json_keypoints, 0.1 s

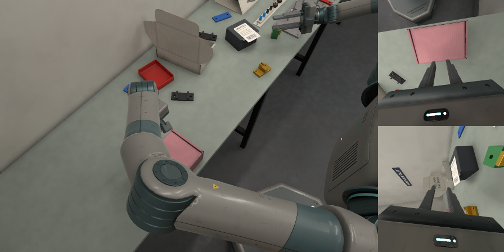R 458 -668 958, 87 48 -14, -23 13 -97, 37. L 662 108 971, 0 0 -100, 22 98 0, 34. Base. Camera 369 465 1825, 21 -47 -86, -91 -42 1
{"right": {"points": [354.0, -725.7, 974.2, 464.4, -671.9, 985.2, 451.5, -664.4, 930.1]}, "left": {"points": [661.8, 107.7, 1091.1, 667.7, 134.4, 971.2, 655.7, 81.6, 971.1]}, "base": [0.0, 0.0, 0.000]}

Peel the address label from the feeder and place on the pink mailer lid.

{"right": {"points": [357.2, -723.4, 956.8, 467.6, -669.6, 967.7, 454.7, -662.1, 912.6]}, "left": {"points": [661.8, 107.5, 1091.1, 667.7, 134.3, 971.2, 655.8, 81.5, 971.1]}, "base": [0.1, 0.0, 0.000]}
